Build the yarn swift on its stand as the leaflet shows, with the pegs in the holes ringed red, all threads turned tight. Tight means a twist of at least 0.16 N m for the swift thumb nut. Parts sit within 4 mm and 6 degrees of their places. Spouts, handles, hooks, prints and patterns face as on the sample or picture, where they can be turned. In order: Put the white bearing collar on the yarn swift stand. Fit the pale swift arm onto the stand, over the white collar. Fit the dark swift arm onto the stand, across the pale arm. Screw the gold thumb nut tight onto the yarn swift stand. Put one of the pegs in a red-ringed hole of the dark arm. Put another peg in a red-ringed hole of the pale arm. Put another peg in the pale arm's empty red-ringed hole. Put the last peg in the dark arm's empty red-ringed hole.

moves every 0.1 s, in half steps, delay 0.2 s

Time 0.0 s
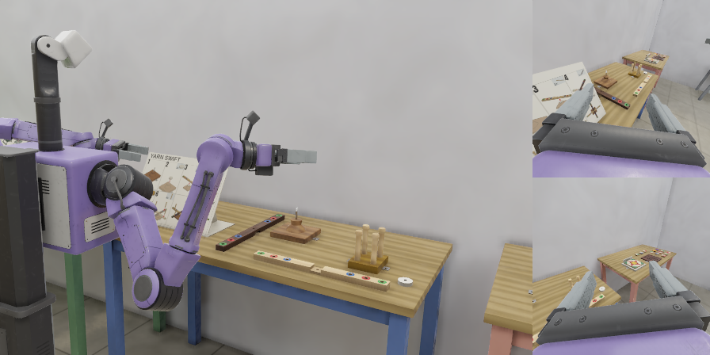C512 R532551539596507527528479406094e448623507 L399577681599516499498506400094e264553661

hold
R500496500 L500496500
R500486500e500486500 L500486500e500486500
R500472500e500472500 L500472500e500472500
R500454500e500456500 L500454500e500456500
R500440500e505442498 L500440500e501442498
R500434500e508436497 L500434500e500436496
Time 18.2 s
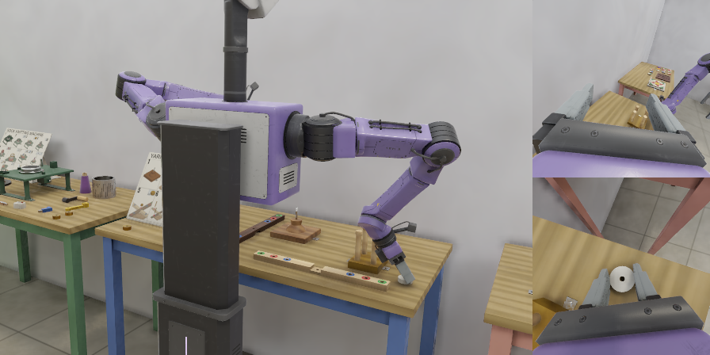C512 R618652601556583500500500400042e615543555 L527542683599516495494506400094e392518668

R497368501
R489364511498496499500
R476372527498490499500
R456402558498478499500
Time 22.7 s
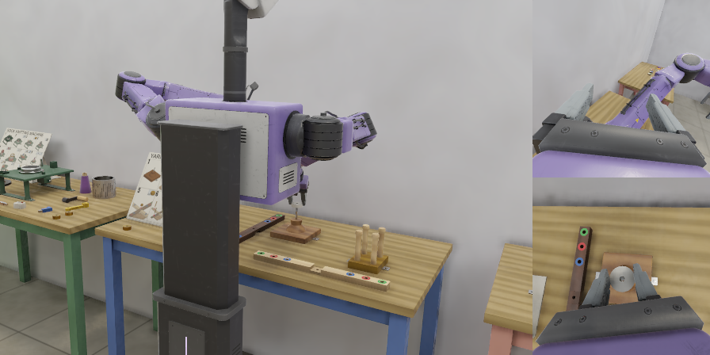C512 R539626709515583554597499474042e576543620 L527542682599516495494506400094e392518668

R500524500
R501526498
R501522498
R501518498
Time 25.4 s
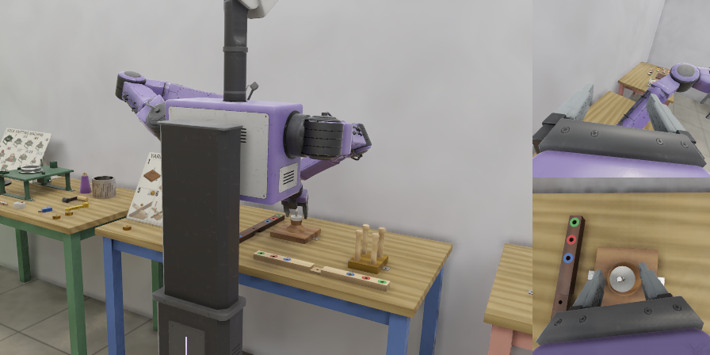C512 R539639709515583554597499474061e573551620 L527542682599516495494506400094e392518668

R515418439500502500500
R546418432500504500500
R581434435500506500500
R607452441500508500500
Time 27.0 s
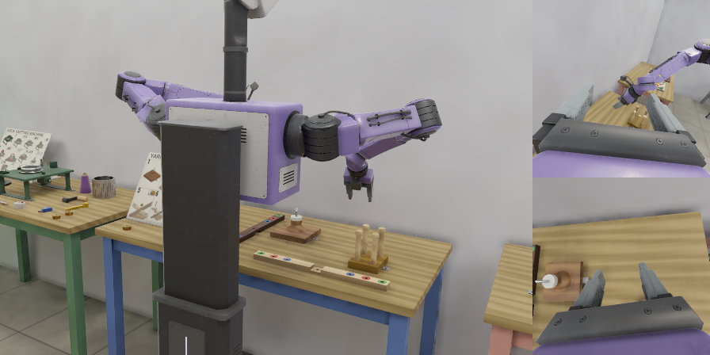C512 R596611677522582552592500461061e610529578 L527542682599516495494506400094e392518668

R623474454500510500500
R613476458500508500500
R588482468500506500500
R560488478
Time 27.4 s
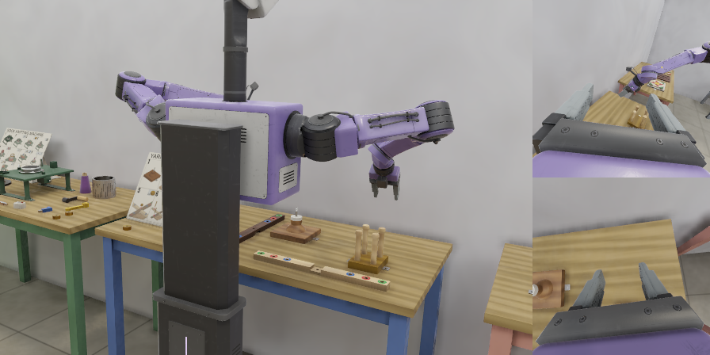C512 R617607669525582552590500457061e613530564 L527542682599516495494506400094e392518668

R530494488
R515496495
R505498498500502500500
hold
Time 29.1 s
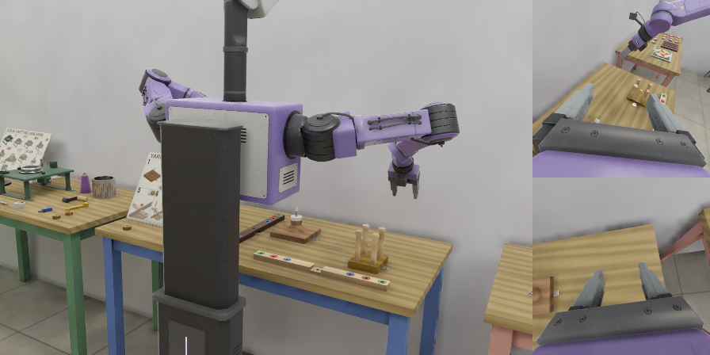C512 R629604664527582551589500454061e614530558 L538577674589545490486506401094e413516678

L496700340510534547500e655568511
L484672337508534540500e641570497
L477638349507532533500e624566486
L476606370503528525500e597558482
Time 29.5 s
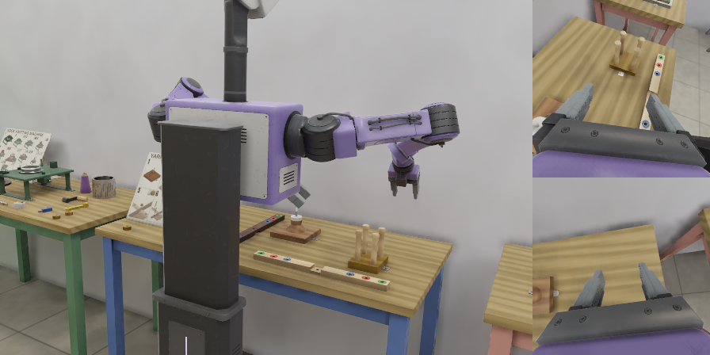C512 R629604664527582551589500454061e614530558 L541614651570569480469504405094e440524683

L480572404502522518500e571540483
L487542439502514512500e540526490
Le519512495
L497506490
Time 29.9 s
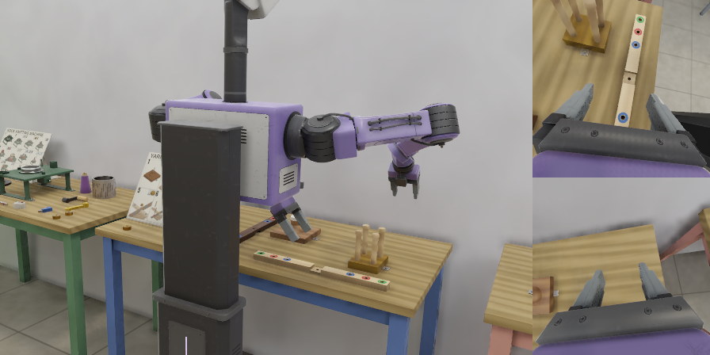C512 R629604664527582551589500454061e614531558 L538633629554579472453501412094e457534681

hold
L498500499
hold
L500500500500500500473
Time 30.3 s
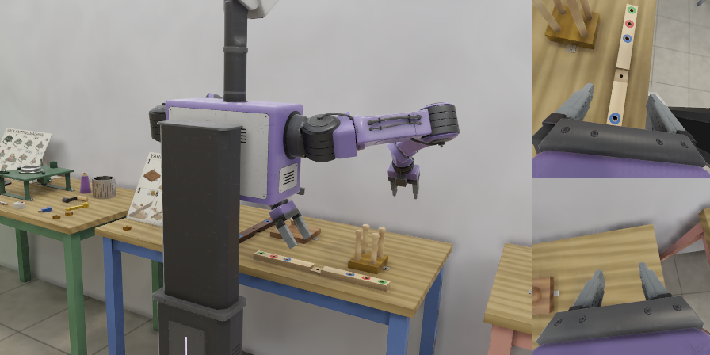C512 R629604664527582551589500454061e614530558 L537636626551581471450500413094e459536680

L494508504
L486520508500500500478
L489532506
L498540499
L508534497
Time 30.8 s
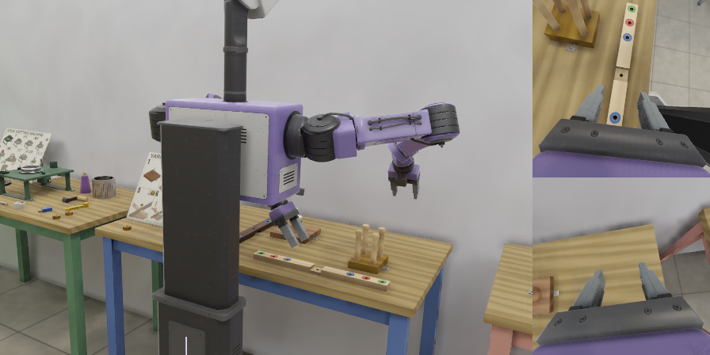C512 R629604664526582551589500454061e614530558 L536637626551581471450500413060e459537681

L509526493
R500500500
L503506497
hold
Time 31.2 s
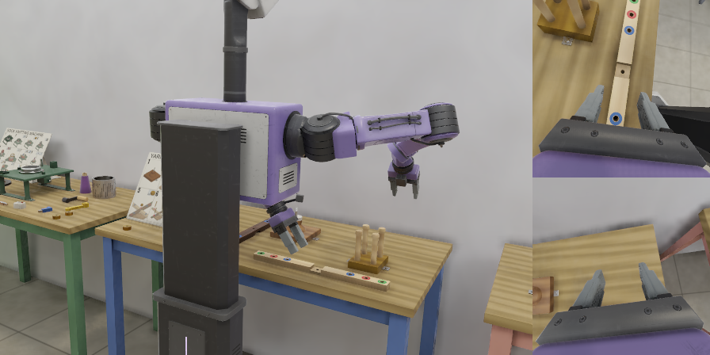C512 R629604664527582551589500454061e614530558 L536643626551581471450500413060e459542681

hold
hold
hold
L508510497
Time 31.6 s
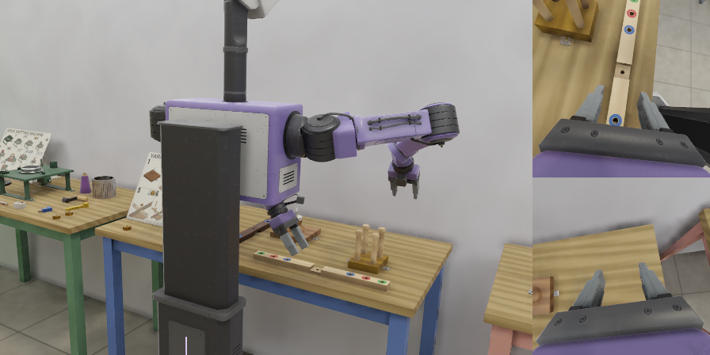C512 R629604664527582551589500454061e614530558 L537643625551581471450500413060e460543681

L516522493500498500500
L527540487
L534552483
L533552481
L528544483
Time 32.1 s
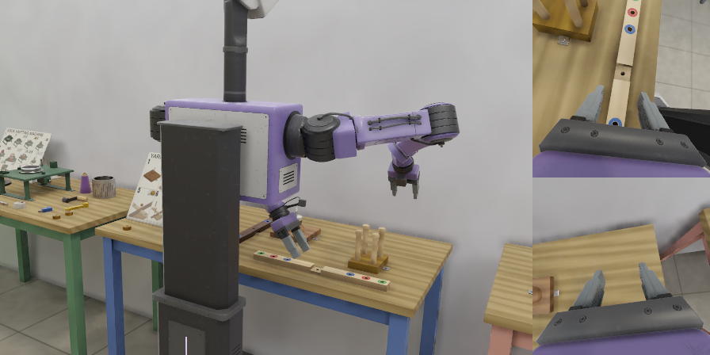C512 R629604664527582551589500454061e614530558 L539646625551581471451500413060e461546680

L519530490
L511518494
hold
hold
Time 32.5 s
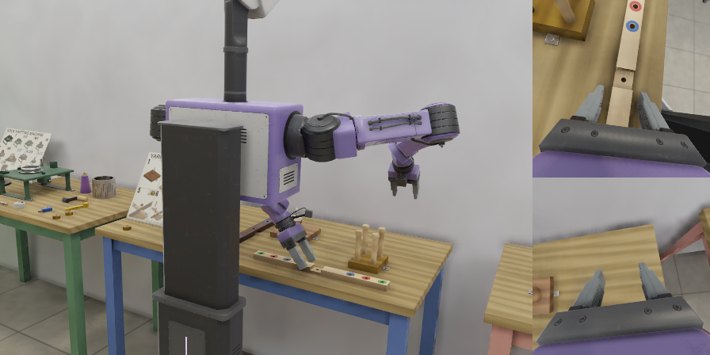C512 R629604664526582551589500454061e614530558 L544654622551581471451500413060e466554676

hold
hold
L500500500500500500460
L500500500500500500460
L500500500500500500460
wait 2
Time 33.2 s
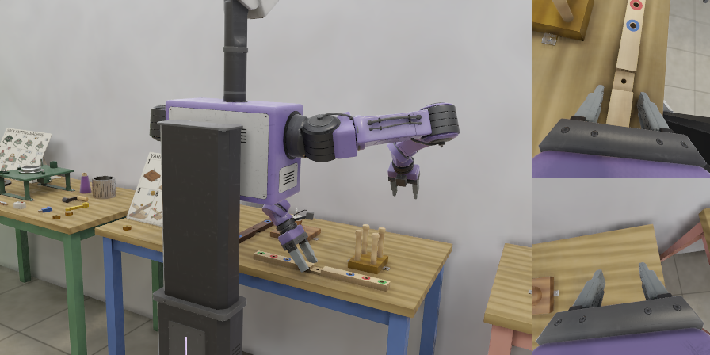C512 R629604664527582551589500454061e614530558 L545655621551581471451500413060e467555676

L500500500500500500460
L500500500500500500490
L500500500500500500490
L500494500500500500490
L500482500
L497460503
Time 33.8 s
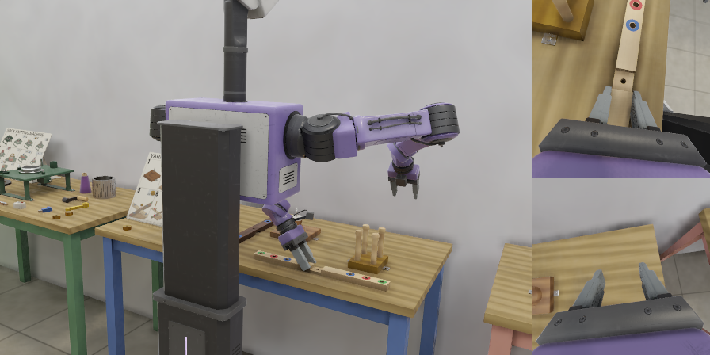C512 R629604664527582551589500454061e614530558 L545655621551581471451500413036e467555676

L494432510
L479422532498504499500
L460432564498506499500
L442454593498508499500
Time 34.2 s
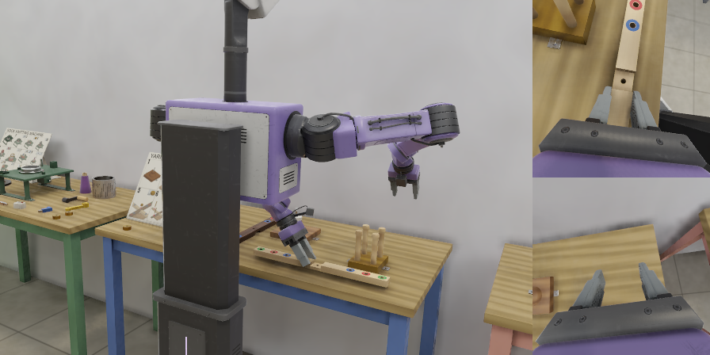C512 R629604664526582551589500454061e614530558 L544650622551581472451500413036e467550677

L431470610500510500500
L428478618500510500500
L431478621500508500500
L438476624500506500500
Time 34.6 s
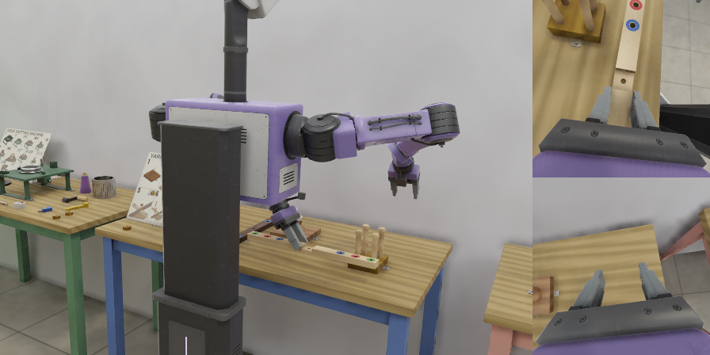C512 R629604664526582551589500454061e614530558 L537641634550581469447500415036e461534680

L448472628e486436486
L458468630
L472462633
L484456633502498501500
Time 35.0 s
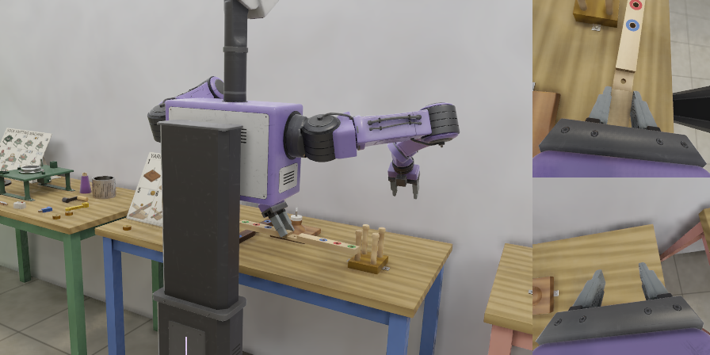C512 R629604664526582551589500454061e614530558 L526637654549580466444500417036e458520678

L499452633502496501500
L511448631502492501500
L519448628500490500500
L522450620500490500500
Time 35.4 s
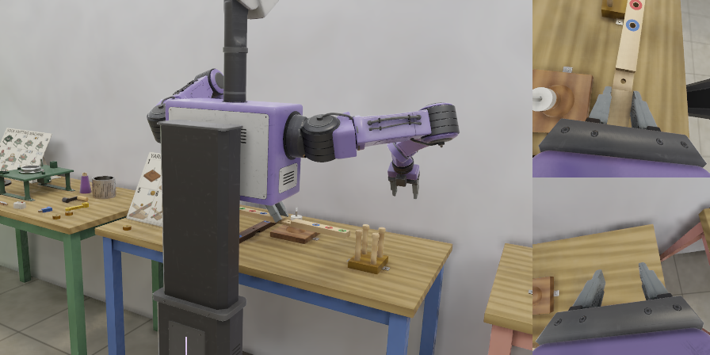C512 R629604665527582551589500454061e614530558 L523631676549581467444500417036e458514676

L521454609500492500500
L518470586500494500500
L513494561501494498500
L506514535
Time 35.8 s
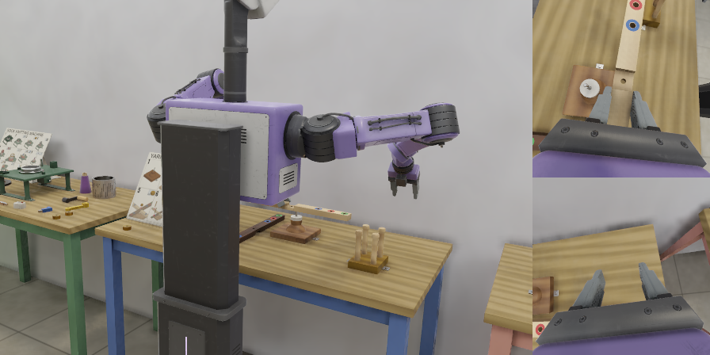C512 R629604664527582551589500454061e614530558 L526623696550581469449499414036e460514675

L502524518
L500522506
L499516502500500500500
hold
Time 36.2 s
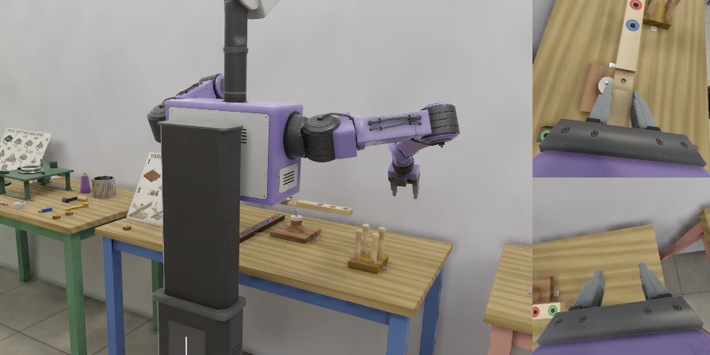C512 R629604664526582551589500454061e614530558 L528623704551581471451500413036e461519676

hold
hold
hold
L502498505
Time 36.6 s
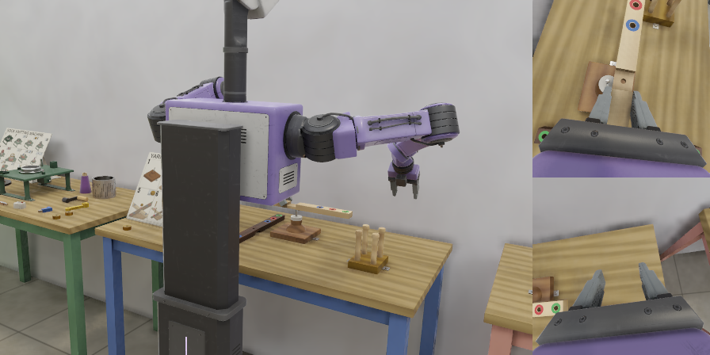C512 R629604664526582551589500454061e614530558 L528626704551581471451500413036e461520677

L508498512
L512498520
L516500526
L515500527
L512498524
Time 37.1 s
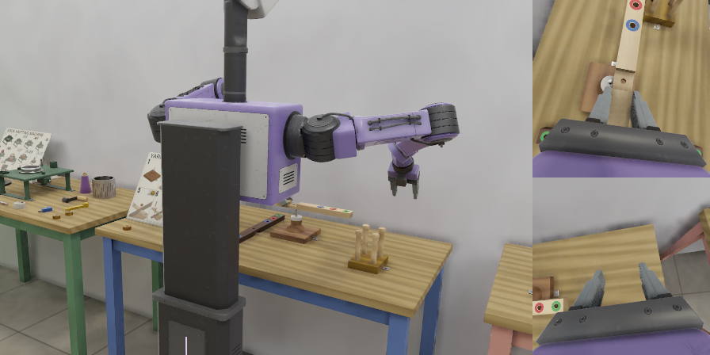C512 R629604664527582551589500454061e614530558 L529625705551581471451500413036e462522677

L509500516
L506500511
L504502506
L501504503
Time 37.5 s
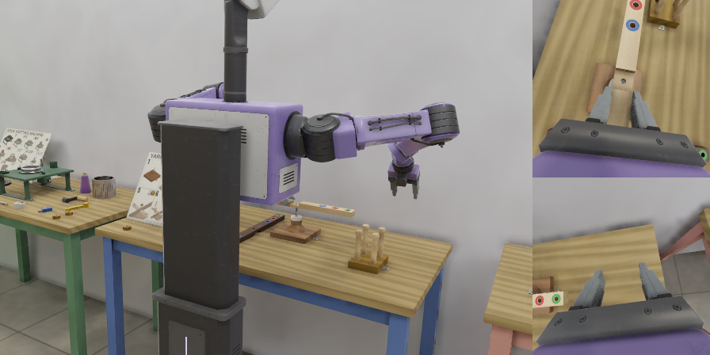C512 R629604665527582551589500454061e614530558 L531626710551581471451500413036e463525677

L500512500
L500518500
L500522500
L500522500
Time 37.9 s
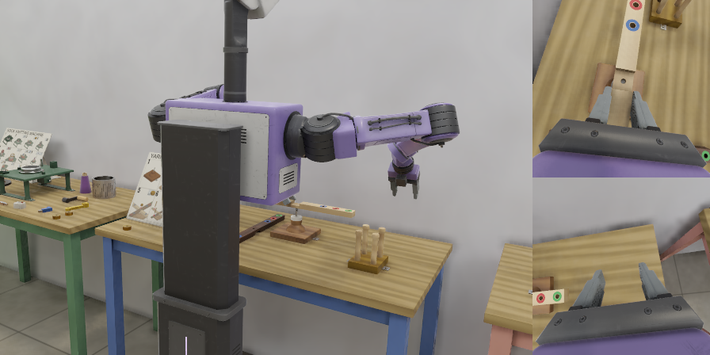C512 R629604664527582551589500454061e614530558 L532627710551581471451500413036e464527677

L500518500
L498514499
L498510499
hold
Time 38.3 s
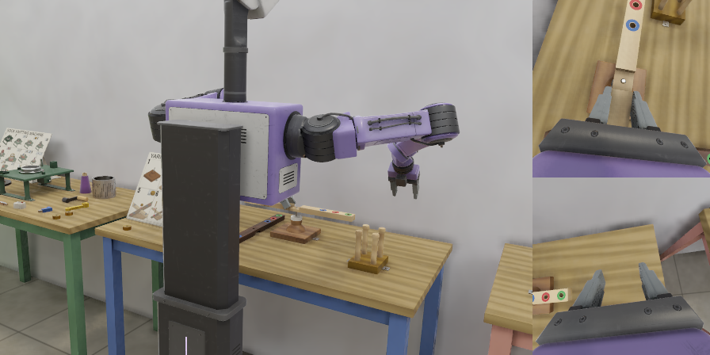C512 R629604665527582551589500454061e614530558 L532630710551581471451500413036e464530678

L500500500
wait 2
L500506500
L500512500
L498518499
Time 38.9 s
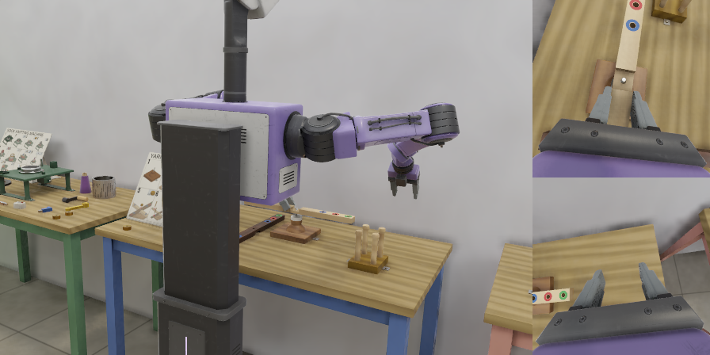C512 R629604664527582551589500454061e614530558 L532632710551581471451500413036e464531678

L498520499
L498516499
L500510500
hold
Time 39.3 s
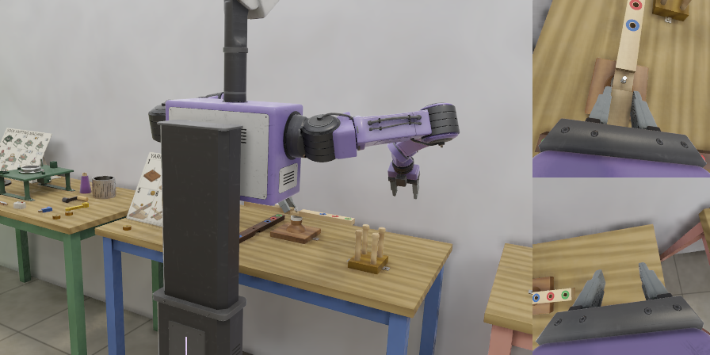C512 R629604665526582551589500454061e614530558 L532634710551581471450500413036e465533678

hold
hold
hold
L500500500500500500519
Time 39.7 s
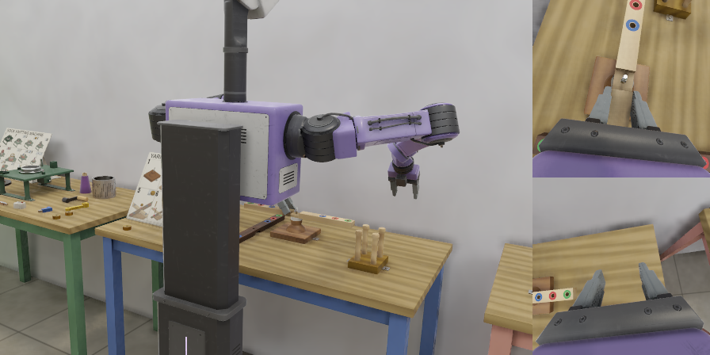C512 R629604664527582551589500454061e614530558 L532636710551581471451500413036e465535678

hold
hold
L498500499
L495494502
L489482506
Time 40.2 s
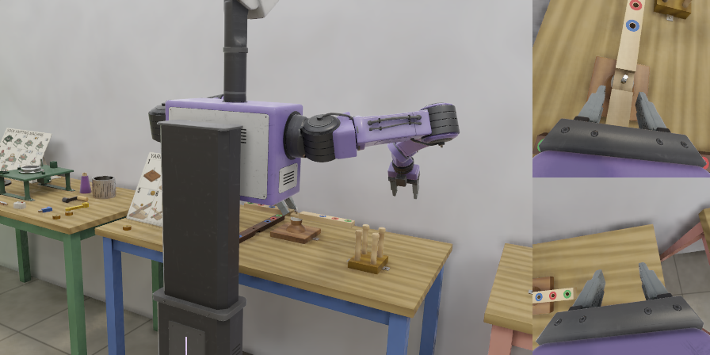C512 R629604664527582551589500454061e614530558 L532636710551581471451500413055e465535678

L476462512
L458436520500498500500
L444424521500490500500
L437432514500478500500
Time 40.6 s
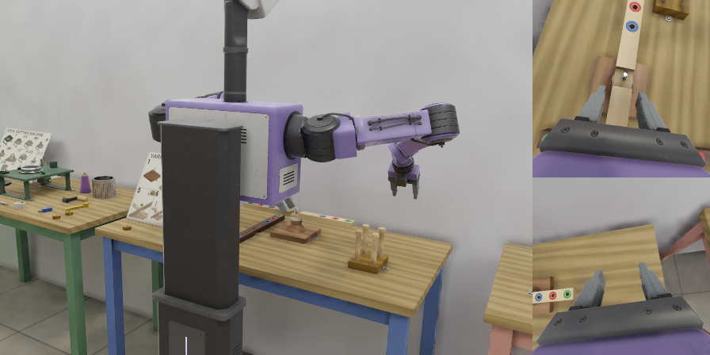C512 R629604664526582551589500454061e614530558 L530632712551581471451500413055e464533678

L441454498500466500500e454416492
L449478487500456500500
L458496477500452500500
L463506475500450500500
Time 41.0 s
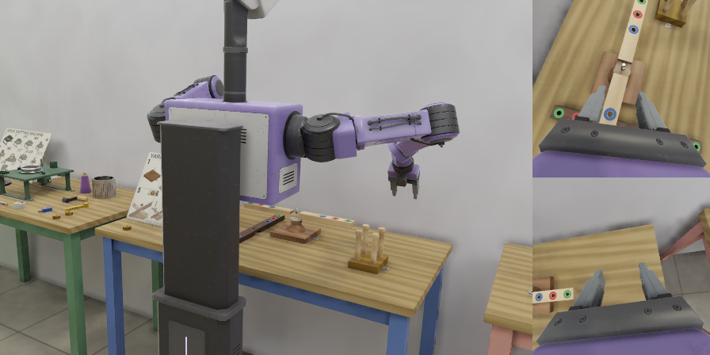C512 R629604664526582551589500454061e614530558 L520622713555581478463500407055e456520678

L463510475499450502503
L461510474497450501500
L461512474498450499500
L461514474500450500500
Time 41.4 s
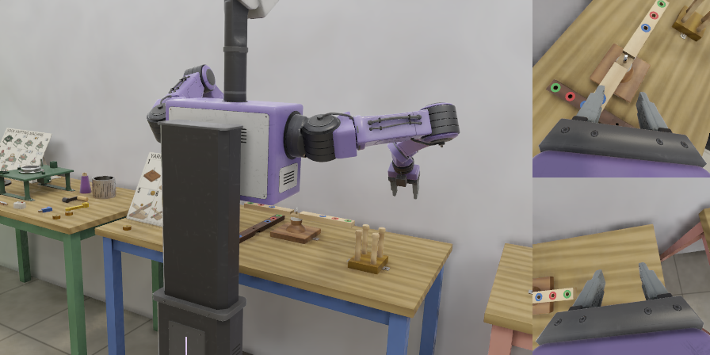C512 R629604664526582551589500454061e614530558 L514623710559581495490501400058e448511677

L462518472500450500500
L460520469499450502500
L457522472499450502500
L453520477499450502500
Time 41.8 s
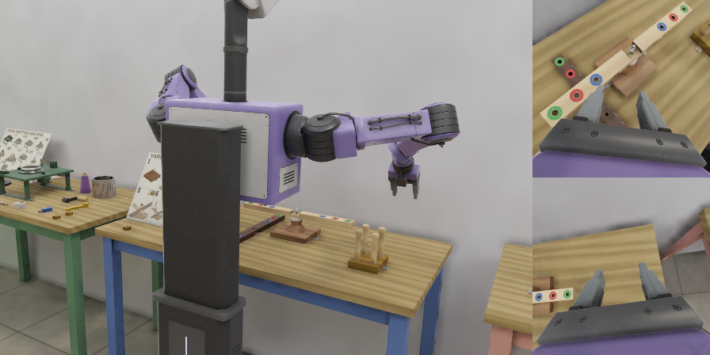C512 R629604664526582551589500454061e614530558 L508626705558580511519500402058e432513680

L452522481502448501500
L454524480502448501500
L458526477500448500500
L458528477500448500500
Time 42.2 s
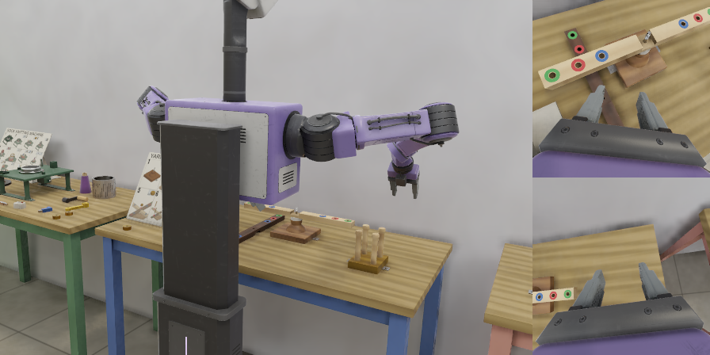C512 R629604664527582551589500454061e614530558 L501629701552581526545500411058e408531680

L456530474501448498503
L457530472500448500500
L459530473500452500500
L461528474500454500500
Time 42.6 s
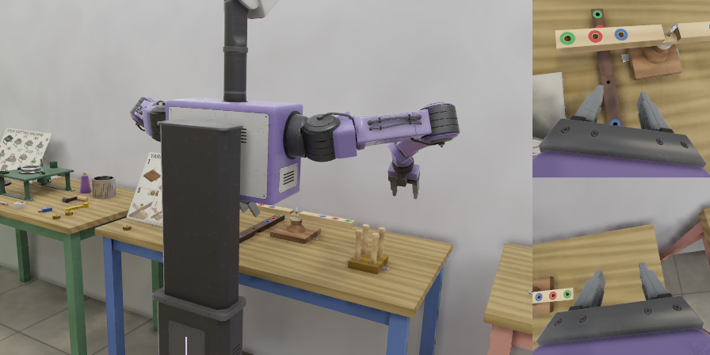C512 R629604664526582551589500454061e614530558 L494634697543581540569500428061e402540679

L471530482502462501500
L483534495502474501500
L495534507500486500500
L503528510500494500500
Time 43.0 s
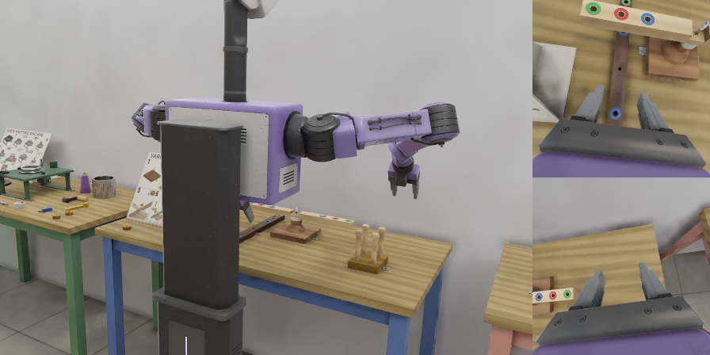C512 R629604664527582551589500454061e614530558 L488639693531581550585500447061e403545679

L503516508
L503508503
hold
hold
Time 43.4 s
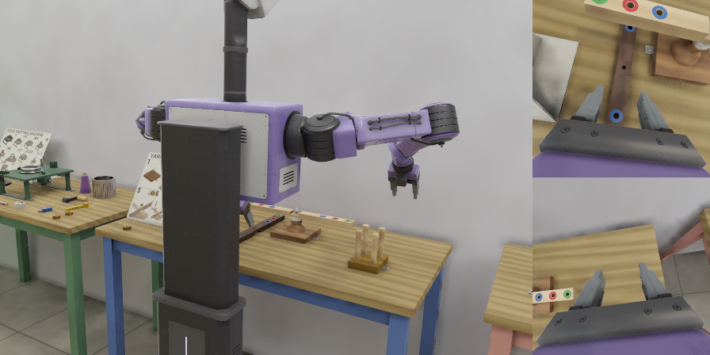C512 R629604665527582551589500454061e614530558 L488643694529581551587500451061e406548680

hold
L503510508
L509522516
L515540527
L518552535
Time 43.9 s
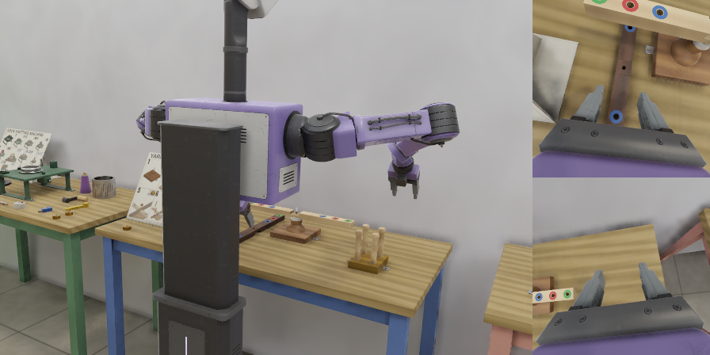C512 R629604664527582551589500454061e614530558 L488643695529581551587500451061e407548680

L518554535
L516546530
L512530520
L506518511
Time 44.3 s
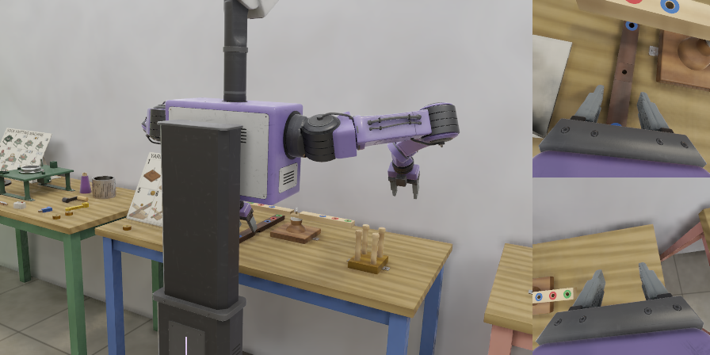C512 R629604664527582551589500454061e614530558 L491651700529581551587500451061e412552682

hold
hold
hold
hold
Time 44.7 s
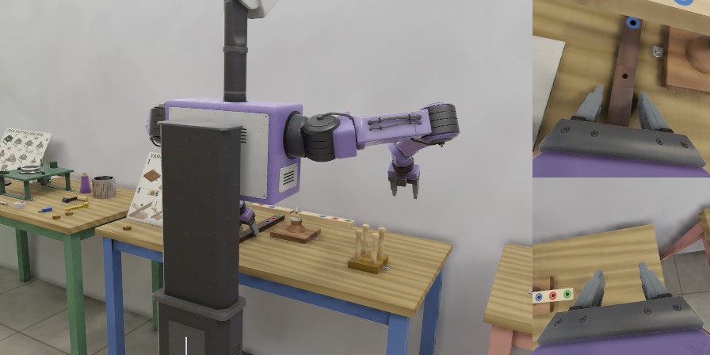C512 R629604664527582551589500454061e614530558 L492655702529581551587500451061e414554682

L500500500500500500460
L500500500500500500460
L500500500500500500460
L500500500500500500490
L500494500500500500490
